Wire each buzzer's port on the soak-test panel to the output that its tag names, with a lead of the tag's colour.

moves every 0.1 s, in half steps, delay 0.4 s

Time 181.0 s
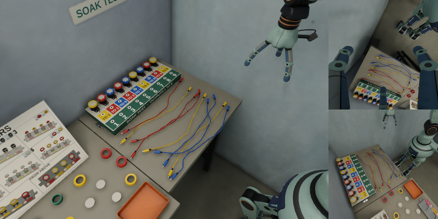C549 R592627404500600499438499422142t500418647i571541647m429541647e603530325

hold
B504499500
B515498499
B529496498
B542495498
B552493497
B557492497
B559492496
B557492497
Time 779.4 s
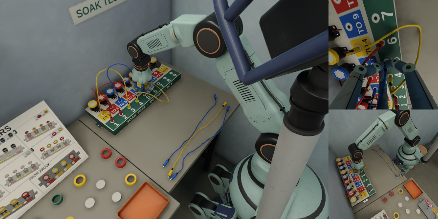C549 R469683430495600508511508401002t500495645i514505646m493502644e532579377

hold
hold
R502502501
R504502499
R504504499
R502508501
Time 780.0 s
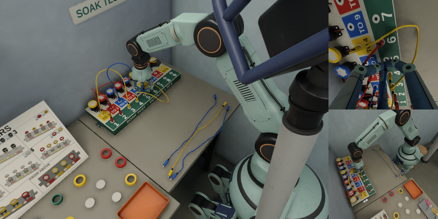C549 R469681430496600508511508401002t500495645i514506646m493503644e532578376

R500512500
R500512500
R500510500
R500510500
hold
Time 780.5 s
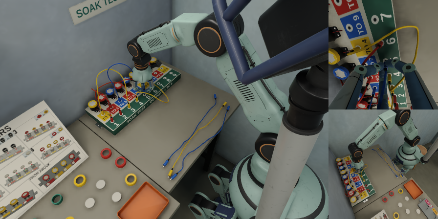C549 R470682430496600508511508401002t500495645i514506646m493503644e533578377

hold
hold
R500510500499502497500
R499514502495502496500
R499518502495500496500
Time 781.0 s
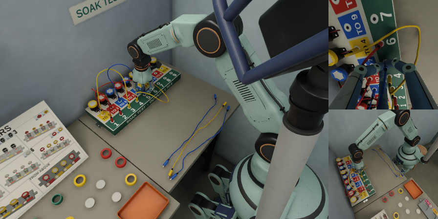C549 R470683430495600508511508401002t500495645i514506646m493503644e532579377

R499520502495500496500
hold
R500518500
hold
hold
R501504498
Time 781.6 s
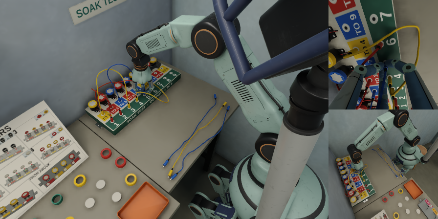C549 R470684430498600505510505401002t500495645i514506646m493502644e531581378

R501498498500500500500
R501496498
hold
hold
Rt500501497i491496494m508496494
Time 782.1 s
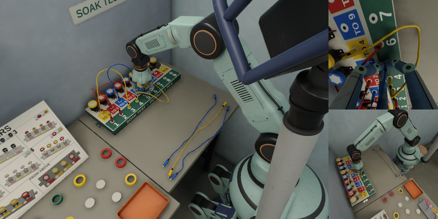C549 R470685430498600504510504401002t500495645i514506646m493502644e530581379

Rt500493499i506503499m494503500
Rt500493499
Rt500492499i505504499m495504500
R500500500t500491499i507505500m495504499
Rt500487502i504504501m494505500
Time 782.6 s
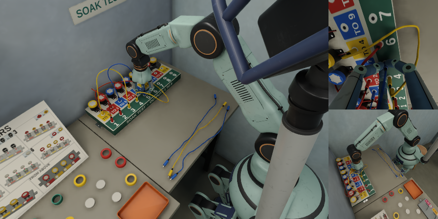C549 R470684430498600504510505401004t500493645i514506646m492503645e531581378

Rt500488503i502503502m492506502
Rt500492503m491506503
hold
hold
R500492500
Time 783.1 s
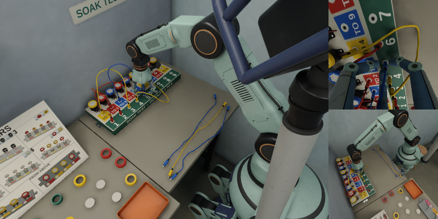C549 R470684430498600504510505401026t500479644i522511645m485508644e531580378

R500482500498500499500
R500466500496500499500
R500454500496500499500
R500448500496500499500
R500448500496500499500
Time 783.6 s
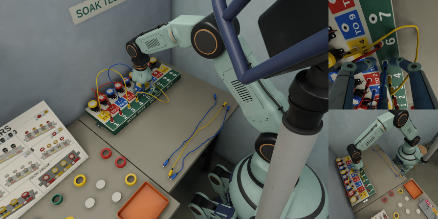C549 R470683430498600504510504401036t500473646i522513647m477513646e531580378

R500462500
R500476500498500499500
R500488500
hold
hold
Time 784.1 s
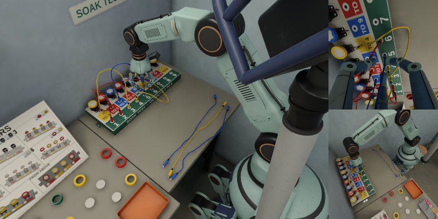C549 R470671430499600501510501401036t500473646i522512647m477513646e533578377

hold
R500498500
R500494500
R500490500
R500488500
R500488500
R500490500
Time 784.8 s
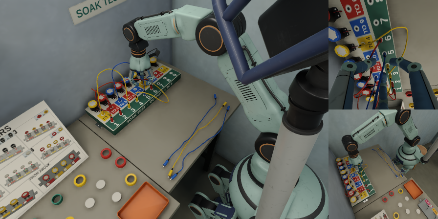C549 R470668430499600500510500401036t500473646i522512647m477513646e534577377

R500490500
R500488500
R500488500
R500490500
R500490500
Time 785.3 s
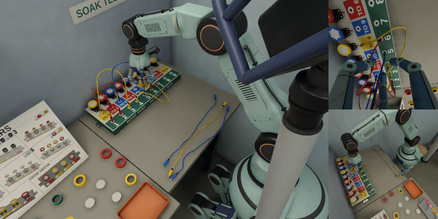C549 R470665430499600500510500401036t500473646i522512647m477513646e534576376

R500488500
R500488500
R500490500
R500490500
R500488500
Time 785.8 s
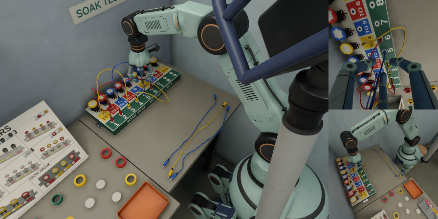C549 R470662430499600500510500401036t500473646i522512647m477513646e535576376

R500488500
R500490500
R500488500
R500488500
R500488500
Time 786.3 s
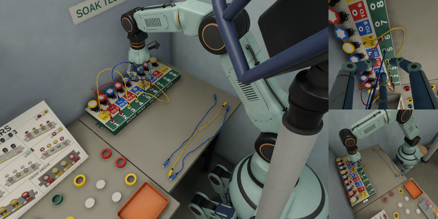C549 R470659430499600500510500401036t500473646i522512647m477513646e535575375

R500490500
R500490500
R500488500
R500488500
R500490500
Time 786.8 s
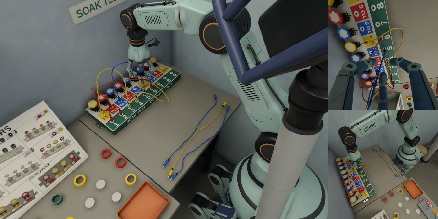C549 R470656430499600500510500401036t500473646i522512647m477513646e536575375

R500490500
R500488500
R500488500
R500490500
R500490500
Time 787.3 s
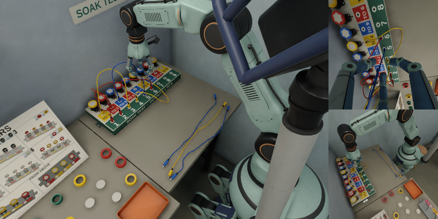C549 R470653430499600500510500401036t500473646i522512647m477513646e536574375

R500488500
R500488500
R500490500
R500490500
R500490500
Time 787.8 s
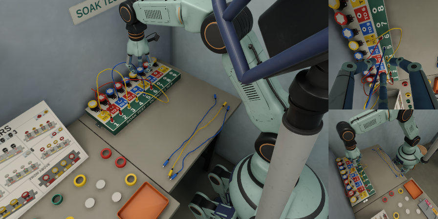C549 R470650430499600500510500401036t500473646i522512647m477513646e536574374

R500488500
R500488500
R500488500
R500490500
R500490500
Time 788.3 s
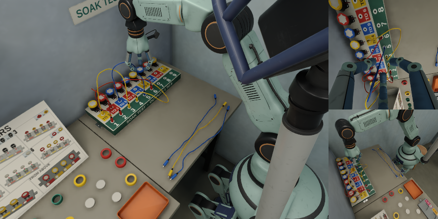C549 R470647430499600500510500401036t500473646i522512647m477513646e537573374

R500488500
R500488500
R500490500
R500490500
R500488500
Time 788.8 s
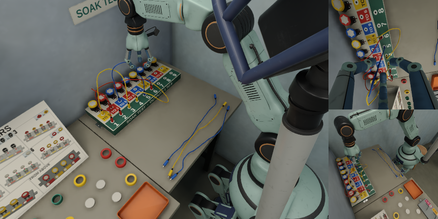C549 R470644430499600500510500401036t500473646i522512647m477513646e537573374

R500488500
R500490500
R500490500
R500488500
R500488500
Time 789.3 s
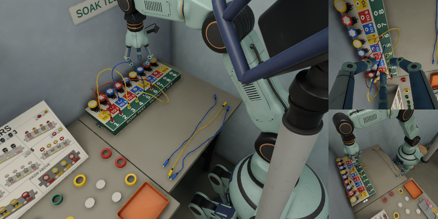C549 R470640430499600500510500401036t500473646i522512647m477513646e537573374

R500490500
R500490500
R500488500
R500488500
R500490500
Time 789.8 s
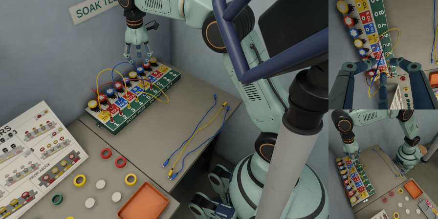C549 R470637430499600500510500401036t500473646i522512647m477513646e537573374

R500490500
R500488500
R501488498
R500490500
R500492500
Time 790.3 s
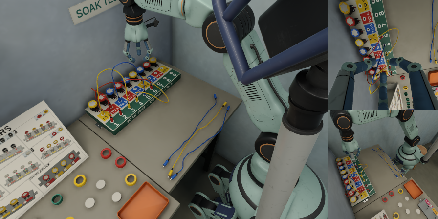C549 R470634430499600500510500401036t500473646i522512647m477513646e537573374

hold
hold
hold
R496502507
R490506516501502498500
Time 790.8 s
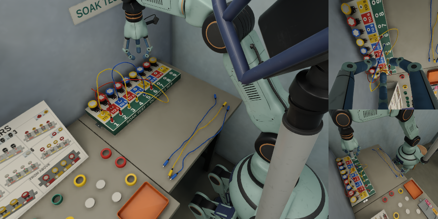C549 R470632430499600500510500401036t500473646i522512647m477513646e537573374

R482512528499504497500
R474518538500504500500
R470528545499504502500
R468538544500504500500
R469552534500504500500
R475562517
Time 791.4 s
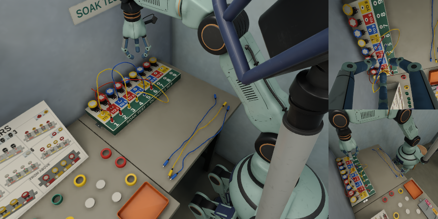C549 R468633433500600500509500400036t500473646i522512647m477513646e534577377

R484566499502504501500
R491568484502504501500
R495568477
R497570478500504500500
R498568482
